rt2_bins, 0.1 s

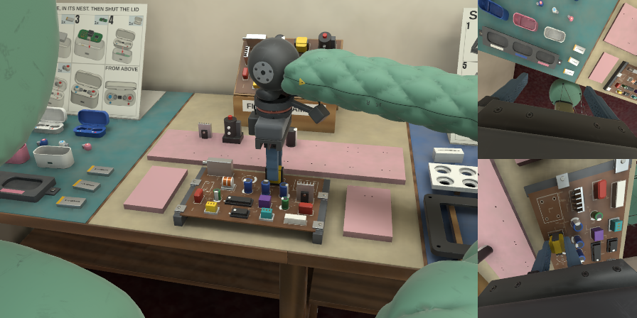R 689 -171 877, 0 0 -100, -99 13 0, 26. L 680 293 1086, 0 0 -100, 0 -100 0, 110. Camera -57 -213 1350, 85 12 -52, 12 -99 -4

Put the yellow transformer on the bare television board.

0 128 128 128 128 128 128 253 128 128 128 128 128 128 0
